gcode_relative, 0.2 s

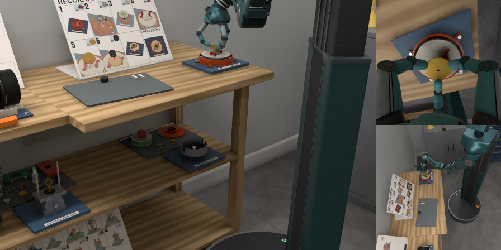R 180 -501 75, 0 0 -100, -98 18 0, 47, tips 0 -32 138, 27 16 139, -28 16 139. Base. Camera 351 1373 555, -3 -92 -40, -100 3 2

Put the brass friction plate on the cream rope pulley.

G91 G1 X0.4 Y0.1 Z-3.7 A0.0 B0.0 C0.0 S32.5
